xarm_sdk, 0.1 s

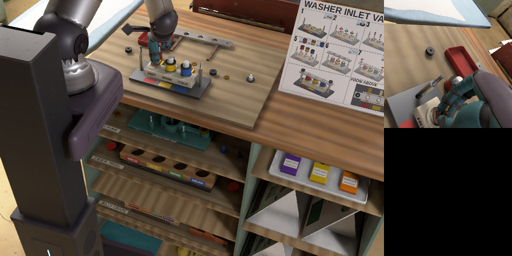R 500 -43 968, 0 0 -100, 89 45 0, 2, tips 15 38 124, 24 56 126, 6 54 125, -10 41 57, -22 41 52. Base. Camera -692 -507 1856, 70 20 -68, 29 -96 3
arm.set_servo_cartesian([499.9, -43.2, 967.5, 180.0, -0.1, 117.0])
arm.set_gripper_position(19)
arm.move_thumb(15.3, 37.8, 124.1)
arm.move_index(23.5, 55.7, 125.6)
arm.move_middle(5.5, 54.2, 125.1)
arm.move_ring(-9.9, 41.3, 57.3)
arm.move_little(-21.6, 41.2, 52.0)
base.move(0.0, 0.0, 0.0)

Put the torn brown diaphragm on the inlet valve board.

arm.set_servo_cartesian([520.2, -57.0, 981.9, 179.9, -0.1, 117.1])
arm.set_gripper_position(0)
arm.move_thumb(16.2, 50.6, 119.8)
arm.move_index(21.8, 47.7, 122.7)
arm.move_middle(5.4, 48.8, 122.2)
arm.move_ring(-9.8, 41.9, 56.7)
arm.move_little(-21.5, 41.8, 51.4)
base.move(-0.1, 0.0, 0.0)
